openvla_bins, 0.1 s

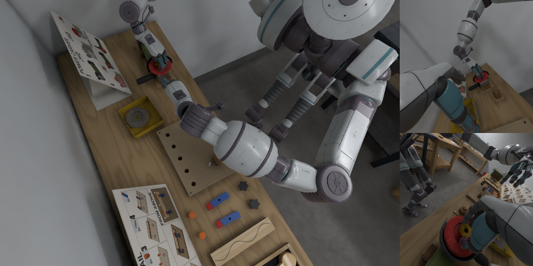R -200 -347 1114, 0 40 92, 64 70 -31, 33, tips 19 29 153, 34 82 155, 8 81 154. L -90 -131 886, -18 7 98, 51 86 3, 119, tips 21 14 151, 30 -130 153, 6 -130 154. Base. Camera 1868, 1 -39 -92

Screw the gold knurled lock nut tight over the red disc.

128 127 128 128 133 138 71 129 127 128 128 130 128 129 129 128 128 128 128 128 128 128 255 128 128 128 128 128 128 128 128 128 128 128 128
